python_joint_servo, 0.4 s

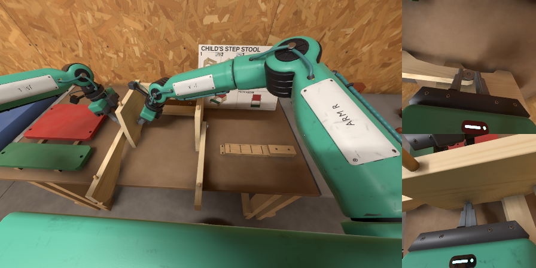R joints 101 -9 -115 75 -58 32 159, 559 291 79, 1 61 -79, 100 -1 1, 0. L joints 105 68 -113 101 -70 71 118, 559 372 89, 0 -31 -95, 100 -1 0, 29. Torso joints 602. Base. Camera 132 7 538, 63 4 -77, 6 -100 0
right.servo_j([1.760, -0.152, -2.003, 1.301, -1.011, 0.551, 2.766])
right.gripper.move(0.000)
left.servo_j([1.834, 1.181, -1.964, 1.769, -1.221, 1.244, 2.054])
left.gripper.move(0.029)
torso.move(0.602)
base.move(0.000, 0.000, 0.000)

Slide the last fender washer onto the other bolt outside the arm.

right.servo_j([1.759, -0.153, -2.002, 1.299, -1.011, 0.550, 2.766])
left.servo_j([1.823, 1.173, -1.965, 1.774, -1.226, 1.230, 2.063])
left.gripper.move(0.000)
